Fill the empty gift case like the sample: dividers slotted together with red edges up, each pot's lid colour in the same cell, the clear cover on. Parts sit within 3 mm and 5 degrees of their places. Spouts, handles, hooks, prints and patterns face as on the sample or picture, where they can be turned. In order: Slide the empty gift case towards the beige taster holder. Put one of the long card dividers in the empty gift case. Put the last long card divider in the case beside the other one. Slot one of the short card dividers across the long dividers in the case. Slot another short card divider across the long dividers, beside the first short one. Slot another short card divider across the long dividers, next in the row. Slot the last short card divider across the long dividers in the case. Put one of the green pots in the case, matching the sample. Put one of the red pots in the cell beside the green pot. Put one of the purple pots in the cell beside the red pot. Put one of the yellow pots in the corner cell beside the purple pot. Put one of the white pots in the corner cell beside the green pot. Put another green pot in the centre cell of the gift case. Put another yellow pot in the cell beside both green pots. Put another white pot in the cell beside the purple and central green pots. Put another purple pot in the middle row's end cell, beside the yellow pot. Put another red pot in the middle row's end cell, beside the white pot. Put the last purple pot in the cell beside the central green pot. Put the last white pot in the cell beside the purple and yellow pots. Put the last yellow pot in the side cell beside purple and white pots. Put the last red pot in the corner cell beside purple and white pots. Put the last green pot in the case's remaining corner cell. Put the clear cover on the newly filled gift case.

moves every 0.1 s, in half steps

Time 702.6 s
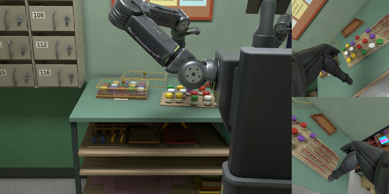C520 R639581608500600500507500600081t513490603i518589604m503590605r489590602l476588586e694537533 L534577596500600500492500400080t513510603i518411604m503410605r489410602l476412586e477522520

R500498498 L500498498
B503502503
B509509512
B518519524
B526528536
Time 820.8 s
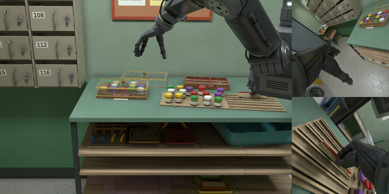C520 R636631638478598504484500401000t513533605i520545605m506545605r492534551l482533546e691539629 L501559524500600500586500450080t513510603i518411604m503410605r489410602l476412586e544504440

R470466578498550502500
R458484606498568502500
R450494629498582502500r500501498l500501499
R444498642497592504500
R443498648499596504500
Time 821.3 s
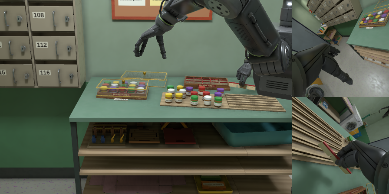C520 R627627662481598511439498421000t513533605i520545605m506545605r492534548l482534544e688543632 L500559524500600500586500450080t513510603i518411604m503410605r489410602l476412586e544504440

R441498648499598504500
R441498648501598504500
R441498646501596504500
R444500642503592505500
R449504625503582505500t502512495r500501499l500501499
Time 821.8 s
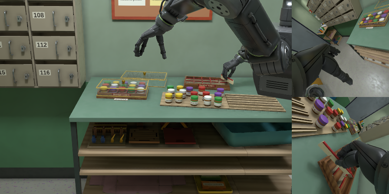C520 R614627694491598520402495480000t513533605i520545605m506545605r492535548l482534544e678551639 L501559524500600500586500450080t513510603i518411604m503410605r489410602l476412586e544504440

R459508602503568505500
R472510566504546503500
R485510536
R494508513504510501500
R500504502
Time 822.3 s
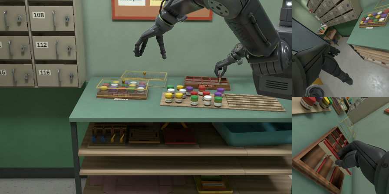C520 R608630708496597523401493513000t513533604i520545605m506544605r492536547l482535543e671557643 L500559524500600500586500450080t513510603i518411604m503410605r489410602l476412586e544504440

hold
hold
hold
R499504496502494498500
R499510496504490499500
R499514496504490499500
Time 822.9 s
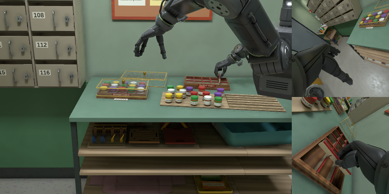C520 R608631708496597524401493510000t513533604i520545605m506544605r492536547l482535543e671557643 L501559524500600500586500450080t513510603i518411604m503410605r489410602l476412586e544504440

R500514498
R500512498
R500512498
R501508496
R501506496
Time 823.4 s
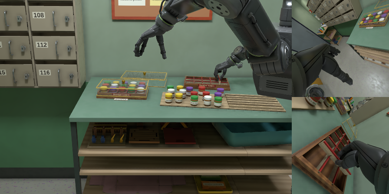C520 R608634709496597525401493508000t513533604i520545605m506544605r492536547l482535543e669559643 L501559524500600500586500450080t513510603i518411604m503410605r489410602l476412586e544504440

hold
hold
hold
R500500498t502516494i498494498m499491495
R500502498500498498500t503525488i497490495m498487492l500500501
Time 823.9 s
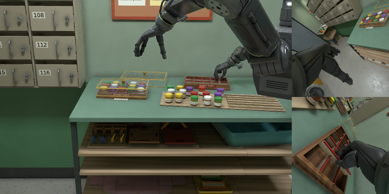C520 R608634708496597525401493508000t514533604i520545605m506544605r492536547l482535543e669559643 L501559524500600500586500450080t513510603i518411604m503410605r489410602l476412586e544504440

R500506498t504532482i496486493m497483489
R500508498
R502510498
R502512498l500500499
R502514498r500501500
